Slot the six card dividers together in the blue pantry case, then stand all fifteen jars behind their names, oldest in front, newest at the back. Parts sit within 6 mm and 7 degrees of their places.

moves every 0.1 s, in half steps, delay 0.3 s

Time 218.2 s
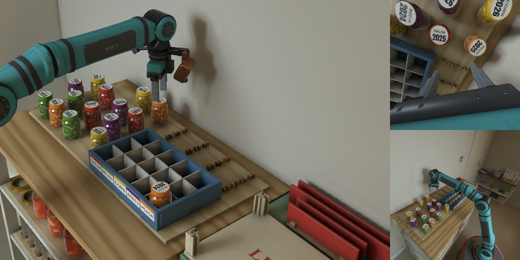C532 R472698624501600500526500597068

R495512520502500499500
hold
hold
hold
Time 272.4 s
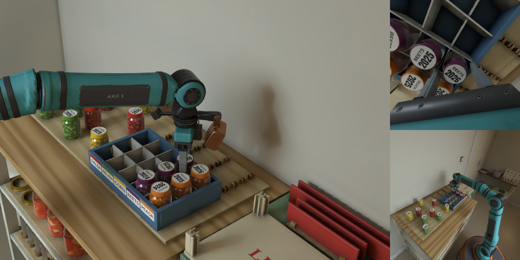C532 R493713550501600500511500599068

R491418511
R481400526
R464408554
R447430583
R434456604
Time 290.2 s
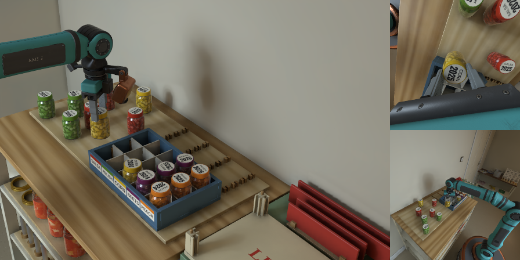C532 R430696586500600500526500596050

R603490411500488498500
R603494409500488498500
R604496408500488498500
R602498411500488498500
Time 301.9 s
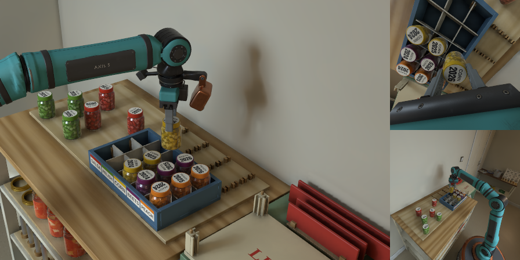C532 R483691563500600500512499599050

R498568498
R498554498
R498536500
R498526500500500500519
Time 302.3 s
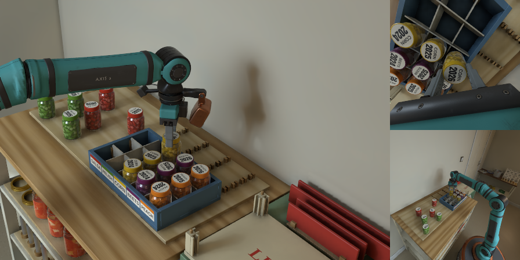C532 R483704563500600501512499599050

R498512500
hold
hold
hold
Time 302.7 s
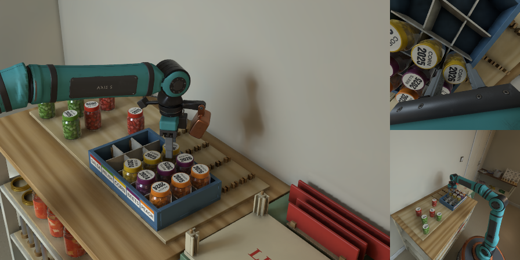C532 R483712563500600501512499599058

hold
R498476498
R496450500
R485420510
R466404522
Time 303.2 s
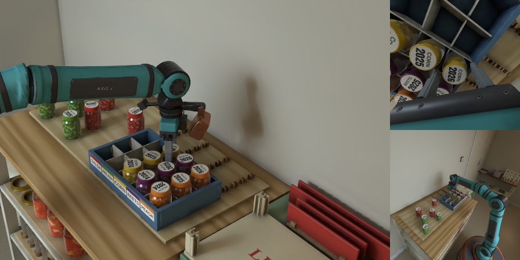C532 R483713563500600500512500599069

R437418544
R411442565
R392470579
R385484584
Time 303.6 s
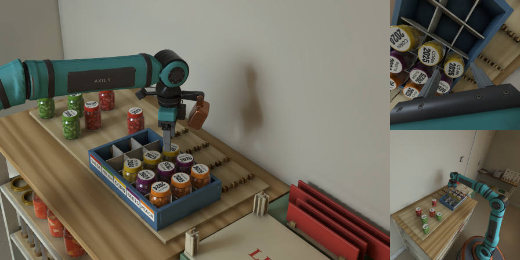C532 R481703564500600501512499599069

R383492586
R383494586500500500500
R383498586
R383498586
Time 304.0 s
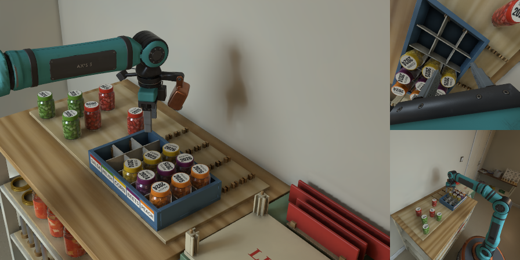C532 R466696576500600500512500599069

R381498586
R381498586
R381498586
R383498584
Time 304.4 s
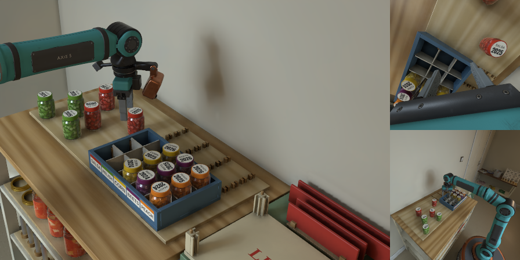C532 R447696590501600500512500599069

R383498584
R383498584
R383498586
R381498586
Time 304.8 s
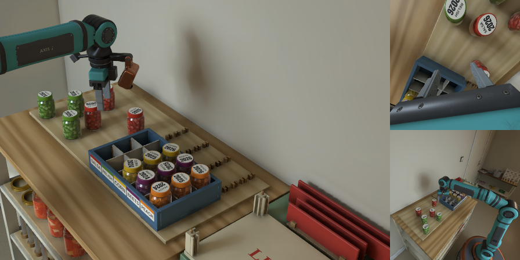C532 R428696605501600500511500599069

R381498586
R381498586
R383504586
R385512584
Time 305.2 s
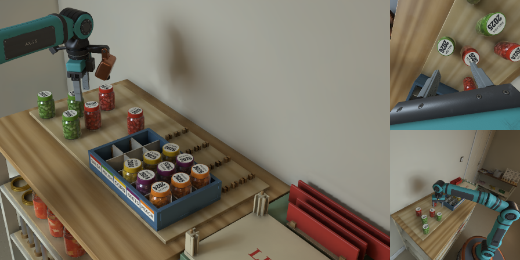C532 R409696619501600500512500599069

R387526584
R392540579
R411546567
R433544548
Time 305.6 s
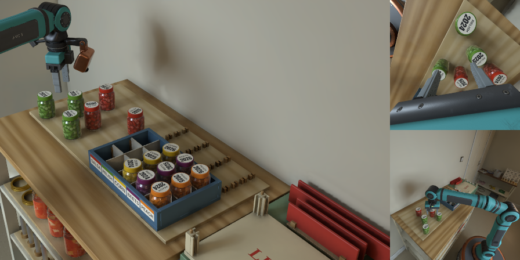C532 R390697633501600500511500599069

R459528527
R479516512
hold
hold
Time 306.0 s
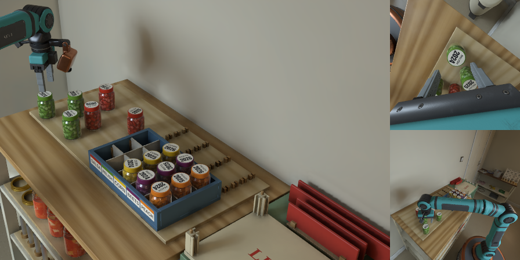C532 R375704645501600500512500599069

hold
hold
hold
hold
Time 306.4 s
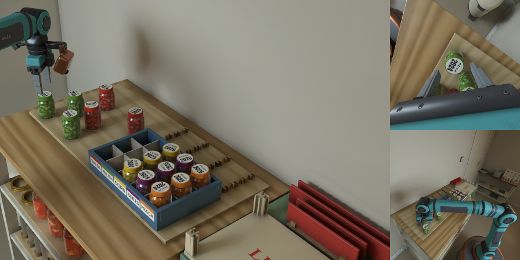C532 R373706646500600500512500599069

R500496496
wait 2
R500510496
R500526496
R500542496
R500548498
R500540498
R500528498
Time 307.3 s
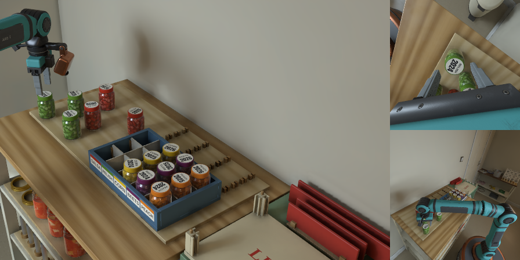C532 R373708646500600500512500599069

R498514498
hold
R498500496
R500498496500500500460
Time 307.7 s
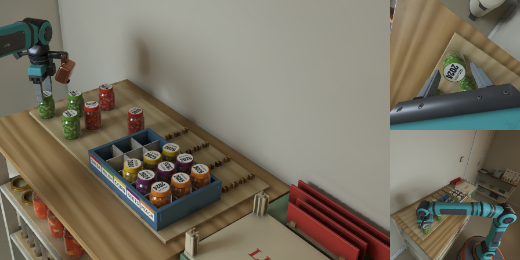C532 R373715646500600500512500599069

R500496496500500500460
R500496498500500500460
R500498498500500500460
R498496498500500500490
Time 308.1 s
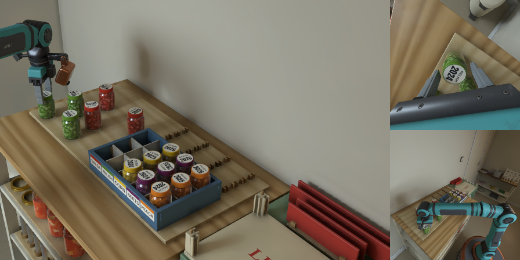C532 R373716646500600500512500599065

R498496498502500500490
R498496498502500500490
hold
R500496498500500500500
hold
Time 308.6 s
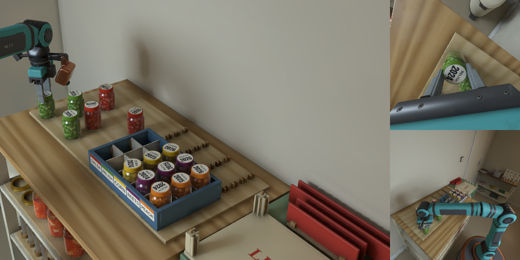C532 R373716646500600500512500599050

hold
hold
hold
R500474496
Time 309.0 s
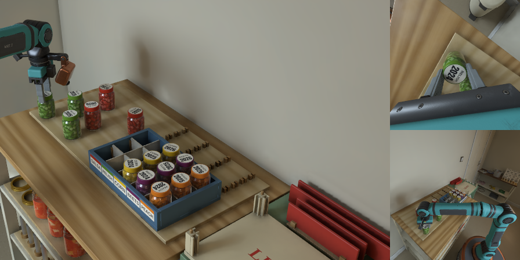C532 R373716646500600500512500599050

R501446494
R512410480
R524388465
R546386442
R561398422
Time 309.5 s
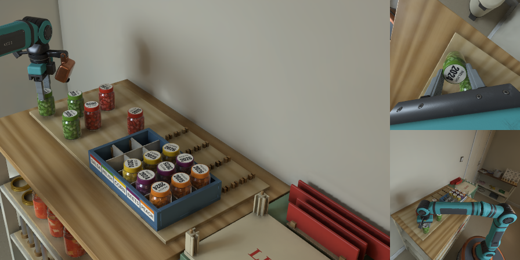C532 R373712646500600500512500599050

R575420405
R582440394
R588462389
R589476385
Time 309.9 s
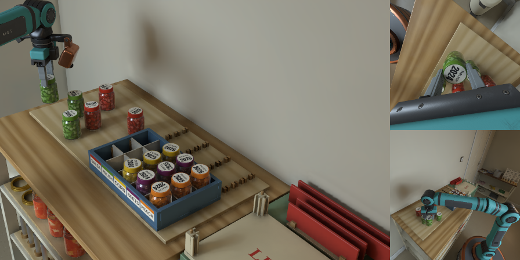C532 R381695637500600500512500599049

R593486382
R593492382
R593494382
R593496382
